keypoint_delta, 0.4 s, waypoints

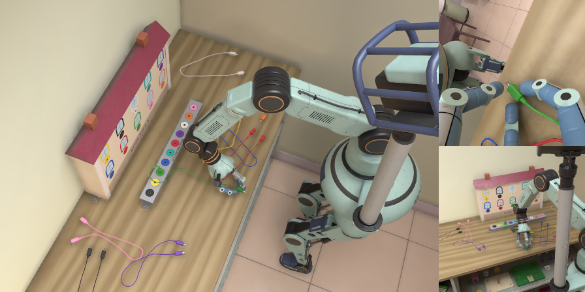R 137 1595 743, 60 73 -33, -64 68 36, 25, tips 0 -20 147, 18 10 147, -18 10 147. Base. Camera 2420, 4 87 49, 100 -4 0

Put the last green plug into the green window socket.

R502506499497503502503497499t500503500i498499500m502499500 B500500500
